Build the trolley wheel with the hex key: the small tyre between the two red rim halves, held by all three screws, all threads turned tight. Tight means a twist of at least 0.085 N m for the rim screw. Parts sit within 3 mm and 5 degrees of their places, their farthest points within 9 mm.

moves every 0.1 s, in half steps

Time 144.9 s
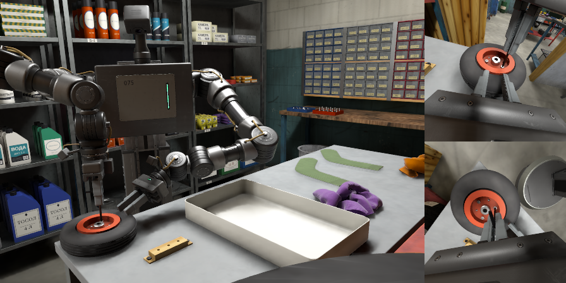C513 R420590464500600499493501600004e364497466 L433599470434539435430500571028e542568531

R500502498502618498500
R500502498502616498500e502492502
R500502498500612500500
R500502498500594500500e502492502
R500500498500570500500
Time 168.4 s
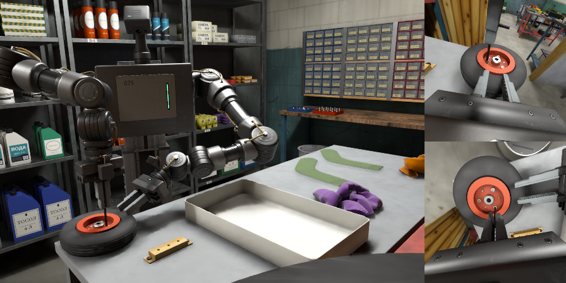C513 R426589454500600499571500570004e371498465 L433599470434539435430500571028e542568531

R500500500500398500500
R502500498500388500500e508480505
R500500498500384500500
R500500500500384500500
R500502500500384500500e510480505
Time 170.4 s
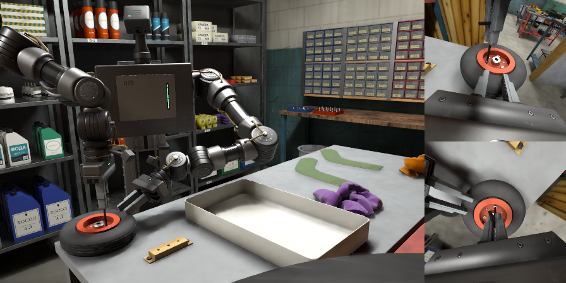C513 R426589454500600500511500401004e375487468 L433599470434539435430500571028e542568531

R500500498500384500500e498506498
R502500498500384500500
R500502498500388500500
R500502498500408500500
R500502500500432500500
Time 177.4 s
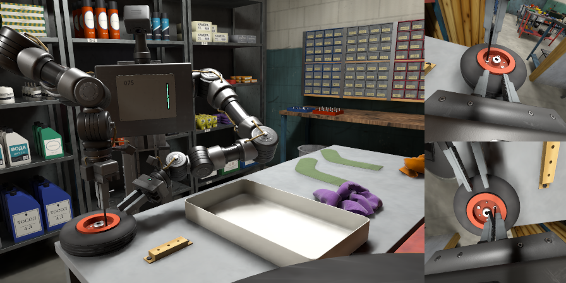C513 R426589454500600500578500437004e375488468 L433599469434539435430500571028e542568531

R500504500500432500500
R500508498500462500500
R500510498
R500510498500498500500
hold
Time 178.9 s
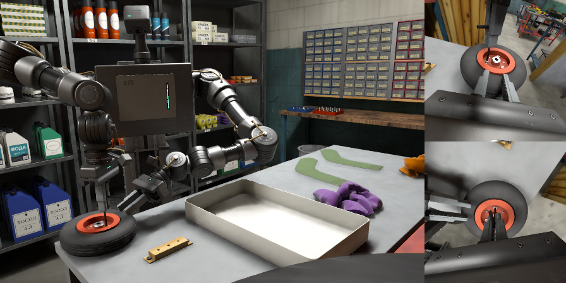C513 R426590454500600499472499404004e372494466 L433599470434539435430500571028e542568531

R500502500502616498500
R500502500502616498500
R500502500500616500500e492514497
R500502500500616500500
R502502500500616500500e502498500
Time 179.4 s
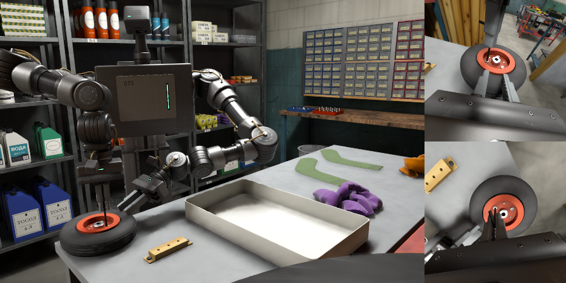C513 R426590454500600499404500473004e370499465 L433599470434539435430500571028e542568531

R502502500502616500500
R502502500502614500500e504494500
R502502500502616498500e502492502
R502502500500614498500
R502502500500616500500e500500500
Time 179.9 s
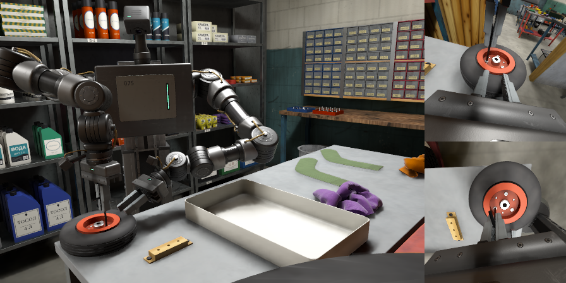C513 R426590454500600499426501568004e371498465 L433599470434539435430500571028e542568531

R502502500502616500500e502498500
R502502498502616498500
R502502500502614498500e498502500
R500502498502616498500e500498500
R500502498500616498500
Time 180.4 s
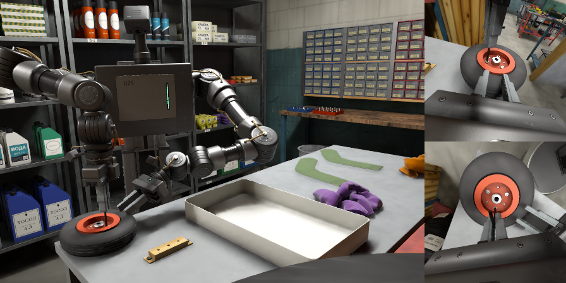C513 R426590454500600500519500598004e371498465 L433599470434539435430500571028e542568531

R502502498500616500500e498502500
R500502498500612500500e502498500
R500500498502594498500
R500498498500568498500
R500496498500538498500
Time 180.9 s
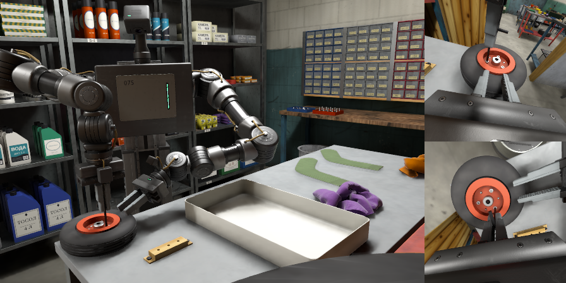C513 R426590454500600499583500555004e371499465 L433599469434539435430500571028e542568531

R500492500
hold
hold
R500500498
hold
hold
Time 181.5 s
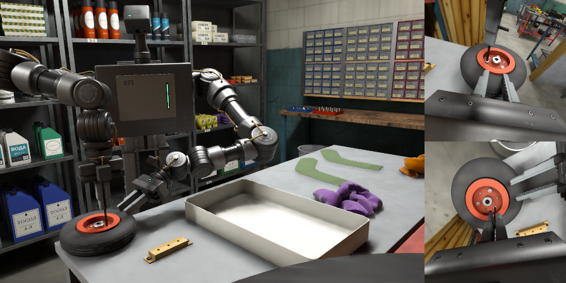C513 R427589454500600500585500553004e370499465 L433599469434539435430500571028e542568531

R500500498500478500500e506488503
R500498498500452502500
R500498498500420502500
R502500500500398500500
R500502500500388500500e506482505
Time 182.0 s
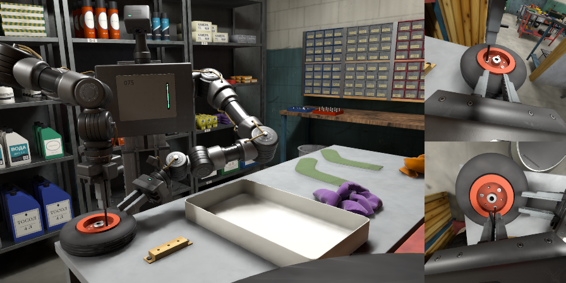C513 R427589454500600499540500592004e371496466 L433599470434539435430500571028e542568531

R500502500500386500500
R500500500500384502500
R500500498500386500500e509478507
R498500498500384500500
R498500500500384500500
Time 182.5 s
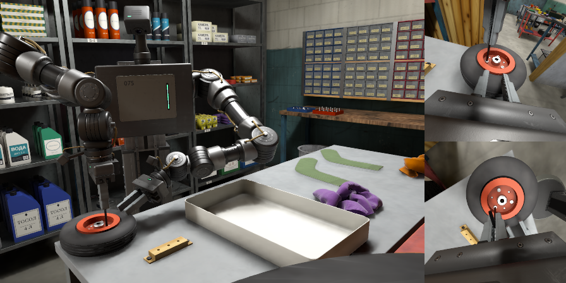C513 R427589454500600500444501583004e373491467 L433599470434539435430500571028e542568531

R500500500500384500500
R500502500500382500500
R498500498500384500500e504492502
R498500498500384502500
R498502498500386500500e498500500
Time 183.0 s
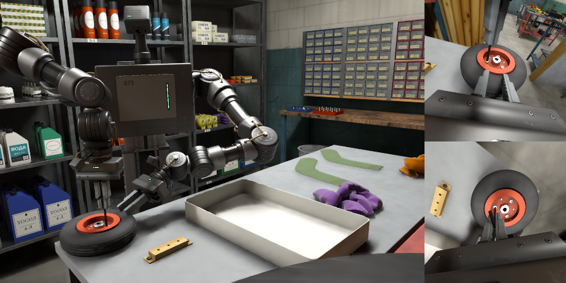C513 R426589454500600500400500495004e375488468 L433599469434539435430500571028e542568531

R500502498500384500500
R500502498500384500500e498500500
R500500498500384500500e496504498
R500500498500384500500
R498500498500384500500e498500500
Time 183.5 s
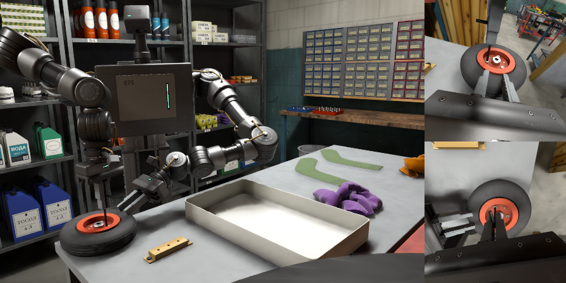C513 R426589454500600500452500413004e375488468 L433599469434539435430500571028e542568531

R498502498500384500500
R500502498500384500500e500500500
R500500498500384500500e498506498
R500500498500384500500
R500502498500384500500e500500500
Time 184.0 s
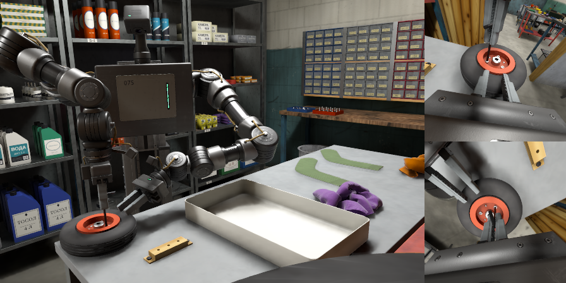C513 R426589454500600500549500413004e375488468 L433599469434539435430500571028e542568531

R500500498500388500500e500500500
R502502498500406500500
R500504498500430500500
R500508498500462500500
R500512498500486500500
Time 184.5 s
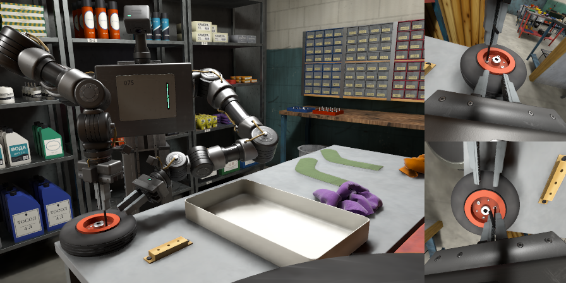C513 R426590454500600500590500457004e375487468 L433599470434539435430500571028e542568531

hold
hold
hold
R500502498500522500500
R500502498500548500500
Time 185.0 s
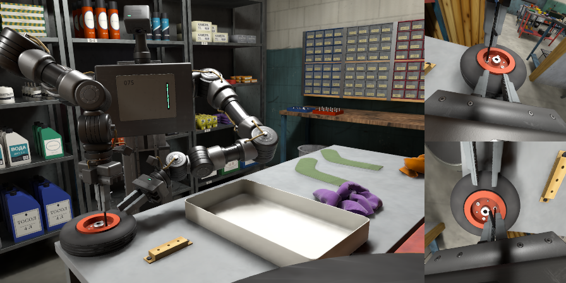C513 R426590454500600500586500449004e375488468 L433599470434539435430500571028e542568531

R500502498500580500500
R500502500500602500500
R500502500500614498500
R498502500500616498500
R500502500500614498500e490520495
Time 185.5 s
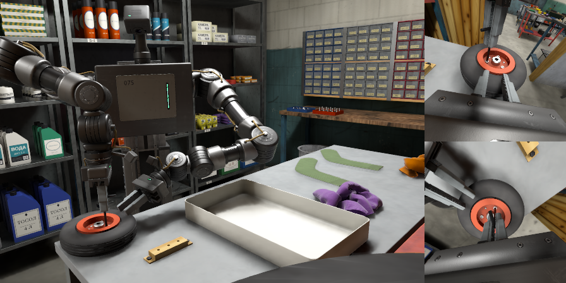C513 R426591454500600499512499401004e373493466 L433599470434539435430500571028e542568531

R500502500502614500500
R500502500502616500500
R500502500502616498500
R500502500500616498500e490514497
R500502500500616500500
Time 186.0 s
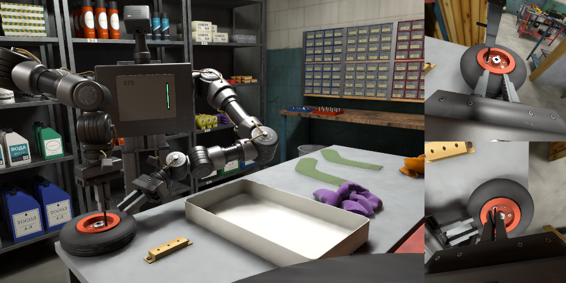C513 R426591454501600500422500437004e371498465 L433599470434539435430500571028e542568531

R502502500500616500500e504498500
R502502500502616500500
R502502500502616500500e500500500
R500502500500616498500e502494502
R502502500500616498500
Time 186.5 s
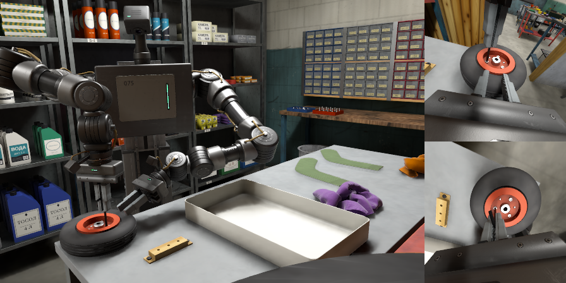C513 R426591454500600499406501533004e371498465 L433599470434539435430500571028e542568531

R502502500502616500500e500508498
R502502498502616500500e504502498
R502502498502616498500e500500500
R502502500500616498500e498504500
R502502498500616498500e500500500
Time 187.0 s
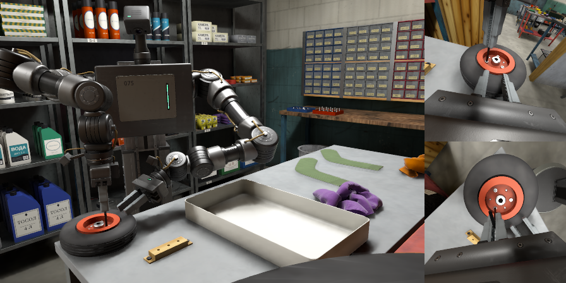C513 R426591454500600499479501598004e371499465 L433599470434539435430500571028e542568531

R502502498502616498500
R502502498502616498500e500498500
R500502498500616498500e502494502
R500502498500610498500
R500502498500592500500
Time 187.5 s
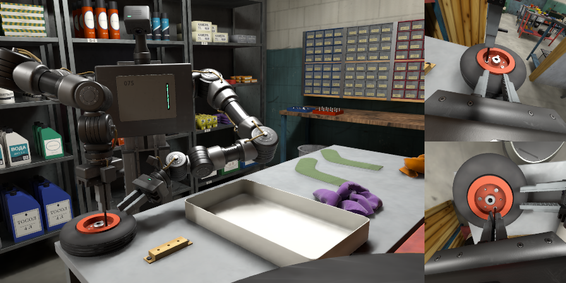C513 R426591454500600499570501571004e371499465 L433599470434539435430500571028e542568531

R500500498502568500500
R500496498502538498500
R500492498500516498500
hold
hold
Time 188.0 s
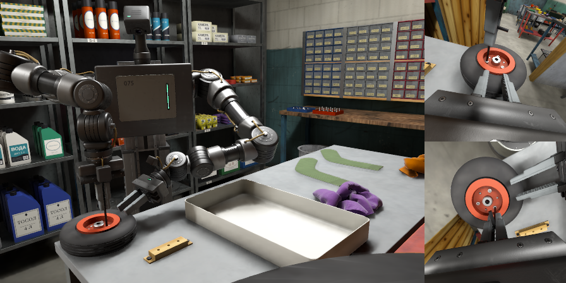C513 R427590454500600500585500552004e370500465 L433599470434539435430500571028e542568531

hold
R498500498
hold
R500500500500488500500
R500498500500466500500e506486503
R502498498500436500500
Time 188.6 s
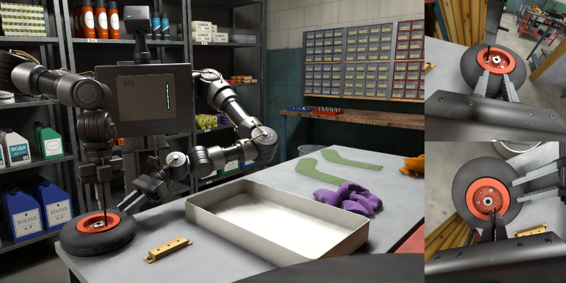C513 R426589454500600500579500561004e370499465 L433599469434539435430500571028e542568531

R502498498500410500500
R500502500500392500500
R500502500500386502500e510478505
R500502500500384502500
R502500500500384500500
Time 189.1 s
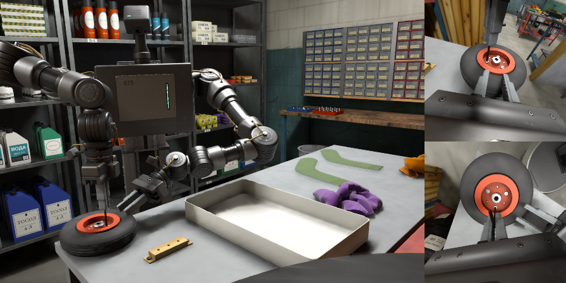C513 R427589454500600500500500600004e372494466 L433599469434539435430500571028e542568531

R500500500500386500500e505478507
R498500500500384500500
R498500500500384500500
R500500498500384500500e509478507
R500502498500384500500
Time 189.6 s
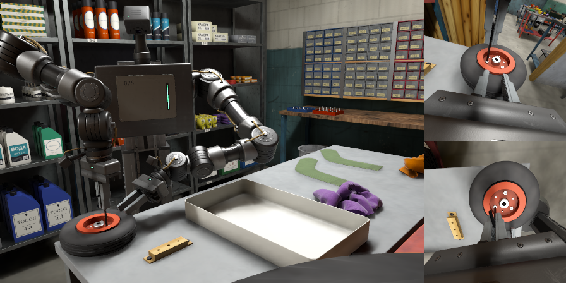C513 R426589454500600500415500553004e374489468 L433599470434539435430500571028e542568531

R498500498500386500500e502494502
R498500500500384500500
R498502498500384500500e498500500
R498502498500384500500e498504498
R500502498500384500500
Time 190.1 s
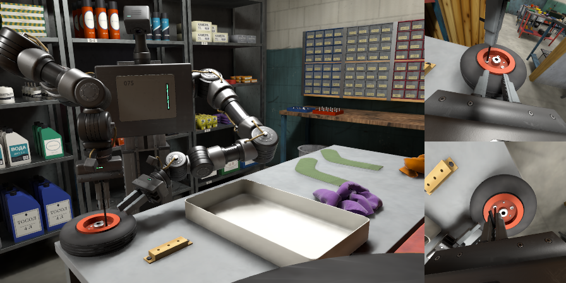C513 R426589454500600500410500456004e375488468 L433599469434539435430500571028e542568531

R500500498500384500500e498506498
R500500498500384500500
R498502498500384500500
R500500498500386500500e500500500
R500500498500384500500
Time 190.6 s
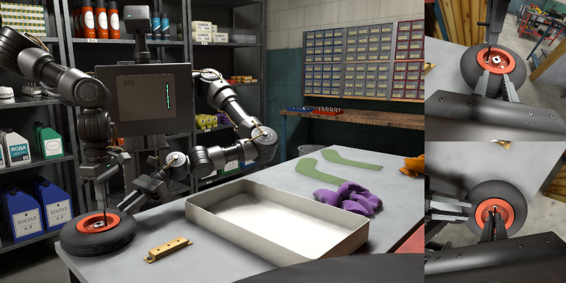C513 R426589454500600500490500400004e375488468 L433599470434539435430500571028e542568531

R500500496500384500500e498502500
R500502496500384500500
R500502498500384500500e500500500
R500500498500396500500e496506498
R500502500500420500500
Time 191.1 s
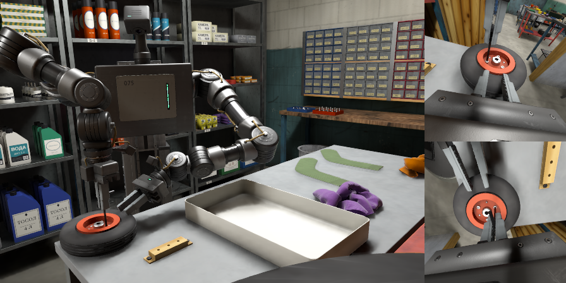C513 R426589454500600500578500438004e374488468 L433599470434539435430500571028e542568531

R500506498500448500500
R500510498500476500500
R500512498
hold
R500502498500500500500
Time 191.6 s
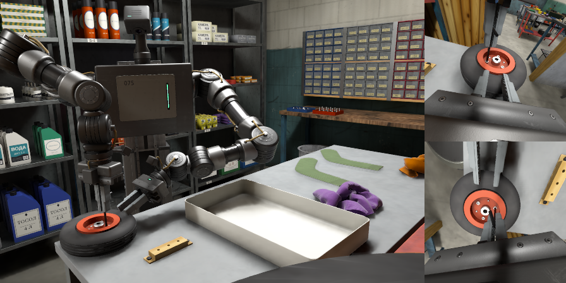C513 R426591454500600500591500458004e375489468 L433599470434539435430500571028e542568531

hold
hold
R500502498500522500500
R500502498500548500500
R500502498500578500500
R500502500500598500500
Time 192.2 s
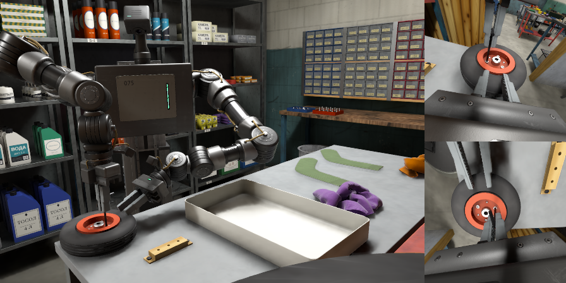C513 R426591454500600500574500433004e374491467 L433599470434539435430500571028e542568531

R498504500500608498500
R498504500500608498500
R500504500500610498500
R500504500502612500500e496516496
R500504500502612500500
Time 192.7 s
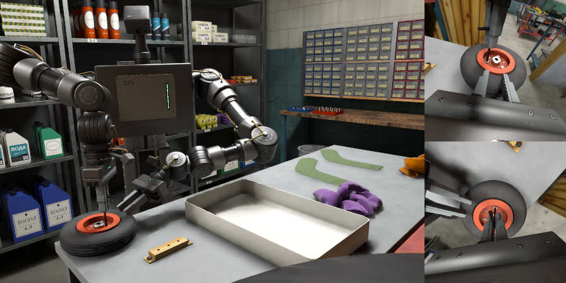C513 R426591454500600499487499401004e372496466 L433599470434539435430500571028e542568531

R500504500502612500500
R500504500500610500500
R500504500500610498500e496514498
R500506500500612500500e500500500
R500506500500612500500
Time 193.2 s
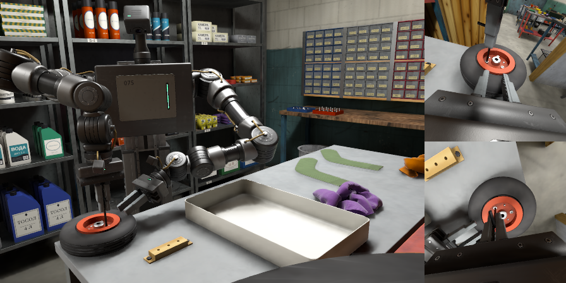C513 R426591454500600499410500456004e371499465 L433599470434539435430500571028e542568531

R500506500502610500500e498502500
R500506500502610498500e502498500
R500506500502610500500
R502506500500612500500e504508498
R502506500502610500500e506500501
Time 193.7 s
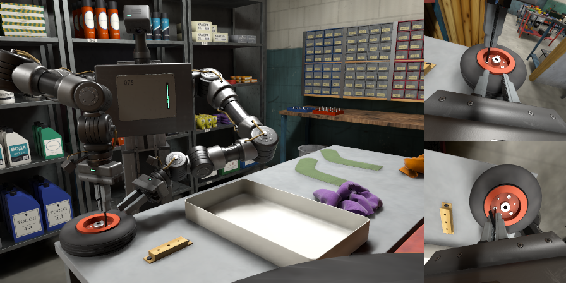C513 R426591454500600499414500550004e371499465 L433599470434539435430500571028e542568531

R502506500502610500500
R502506500502610498500e500502500
R500506500500610498500e502498500
R500508498500610498500
R502508498502608500500e500510498
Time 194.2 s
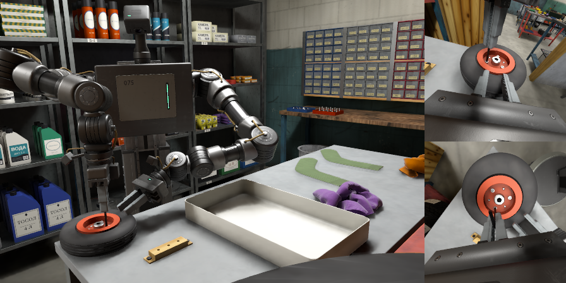C513 R426591454500600499493501600004e371499465 L433599470434539435430500571028e542568531

R502508498502598500500e504498500
R500508498502584500500e504496500
R500508498500568498500e500502500
R500508498500554500500
R500508498500538500500
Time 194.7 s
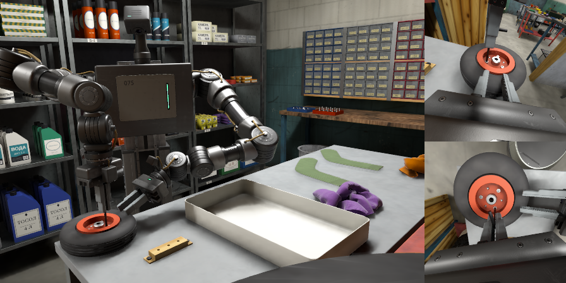C513 R426591454500600500557500582004e371499465 L433599470434539435430500571028e542568531

R502508498500526500500
hold
hold
hold
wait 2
R504504496500492498500
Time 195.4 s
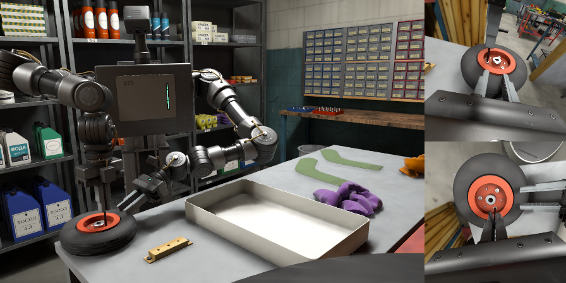C513 R426591454499600500565501576004e371500465 L433599470434539435430500571028e542568531

R504500496500484498500
R504494496500484498500
R504488496498486498500
R502486498498474498500
R500490498500456500500
